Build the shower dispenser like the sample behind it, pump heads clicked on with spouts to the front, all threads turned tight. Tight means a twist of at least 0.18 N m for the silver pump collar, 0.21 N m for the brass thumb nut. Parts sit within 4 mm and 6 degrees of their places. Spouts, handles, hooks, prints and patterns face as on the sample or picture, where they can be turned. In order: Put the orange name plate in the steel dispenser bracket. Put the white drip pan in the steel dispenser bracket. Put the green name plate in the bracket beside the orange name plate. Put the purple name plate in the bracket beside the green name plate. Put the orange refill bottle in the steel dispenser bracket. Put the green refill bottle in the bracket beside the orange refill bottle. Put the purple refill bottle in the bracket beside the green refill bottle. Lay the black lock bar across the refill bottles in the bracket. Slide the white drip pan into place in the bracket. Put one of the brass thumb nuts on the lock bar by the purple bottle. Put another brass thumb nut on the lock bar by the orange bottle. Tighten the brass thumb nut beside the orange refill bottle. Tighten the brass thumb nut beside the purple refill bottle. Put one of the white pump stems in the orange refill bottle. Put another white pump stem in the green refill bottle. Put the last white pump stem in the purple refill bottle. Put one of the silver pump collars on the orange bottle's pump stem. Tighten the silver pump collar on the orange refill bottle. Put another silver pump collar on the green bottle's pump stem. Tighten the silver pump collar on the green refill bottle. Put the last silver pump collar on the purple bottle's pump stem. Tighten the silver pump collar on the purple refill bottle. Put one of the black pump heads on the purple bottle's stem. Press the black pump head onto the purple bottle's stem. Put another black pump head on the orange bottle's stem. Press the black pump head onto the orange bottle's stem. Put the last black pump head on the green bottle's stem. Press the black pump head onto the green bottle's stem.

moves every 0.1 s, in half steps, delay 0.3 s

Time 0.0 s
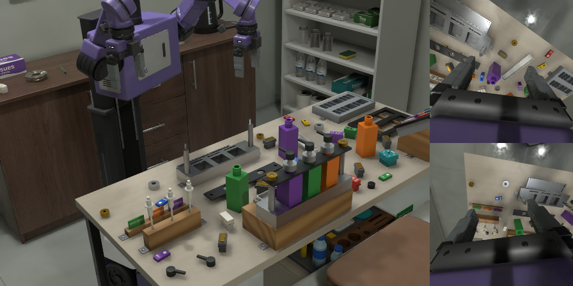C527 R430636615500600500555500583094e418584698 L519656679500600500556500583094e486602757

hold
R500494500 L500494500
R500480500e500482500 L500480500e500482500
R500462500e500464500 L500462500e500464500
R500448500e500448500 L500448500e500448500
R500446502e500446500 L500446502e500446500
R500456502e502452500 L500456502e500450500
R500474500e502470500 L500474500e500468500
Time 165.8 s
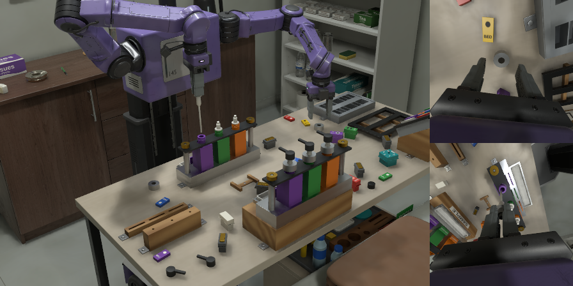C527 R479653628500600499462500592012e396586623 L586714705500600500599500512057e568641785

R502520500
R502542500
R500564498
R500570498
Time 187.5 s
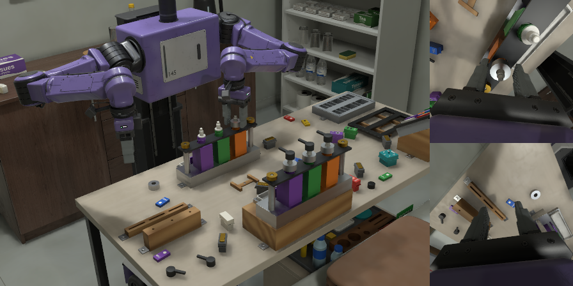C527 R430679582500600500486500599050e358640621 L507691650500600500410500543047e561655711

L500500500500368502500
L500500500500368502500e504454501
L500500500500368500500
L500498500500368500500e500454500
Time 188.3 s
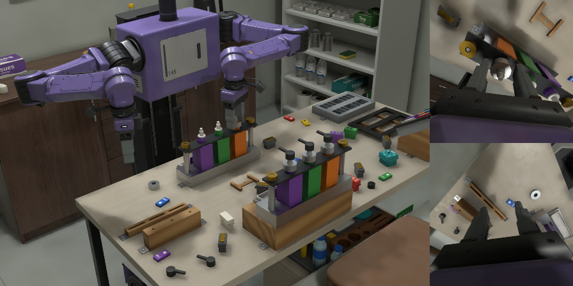C527 R430679582500600500486500599050e358639621 L507691650500600500457500410047e563638712

L500500502500368500500
L500500500500368500500e493456503
L500498500500368500500
L500498500500368500500e487452502
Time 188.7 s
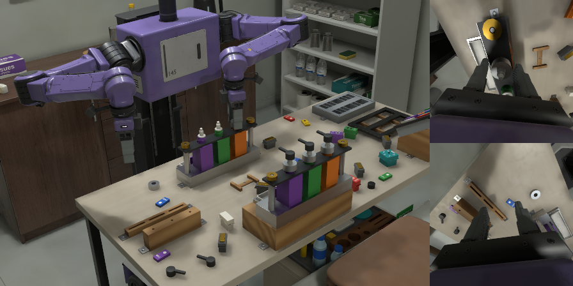C527 R430679582500600500486500599050e358639621 L507691650500600500535500406047e563629712

L500498500500368500500
L500500500500370502500e484454501
L502500500500370500500e482454501
L500500500500368502500
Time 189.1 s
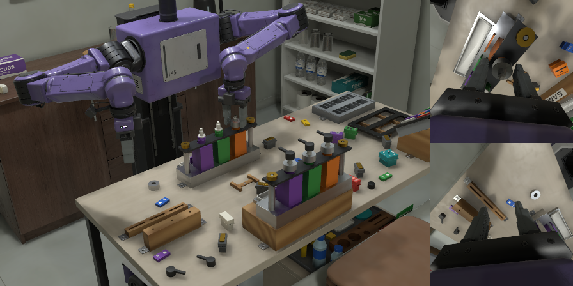C527 R430679582500600500486500599050e358639621 L507691650500600500592500460047e561620712

R500500500 L500500500500368500500e473448501
L500498500500368500500
L500498502500368500500e467448500
L500498500500368500500
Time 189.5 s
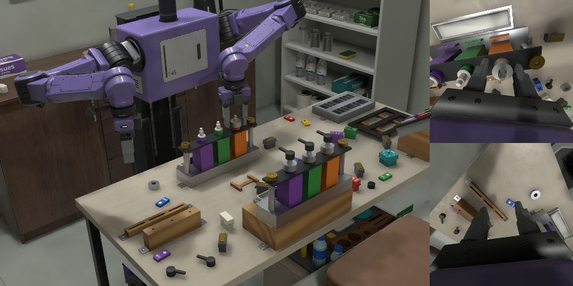C527 R430679582500600500486500599050e358639621 L507691650500600500593500537047e558612712

L500500500500388500500e469458501
L502500500498430500500
hold
hold
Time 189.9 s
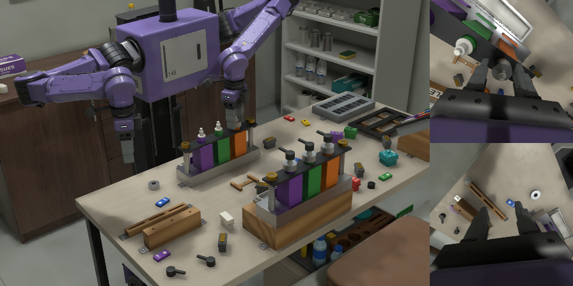C527 R430679582500600500486500599050e358639621 L507691650500600500537500593047e552602712

hold
L500500500
L500500500502522500460
L500500500502562500460e521528498
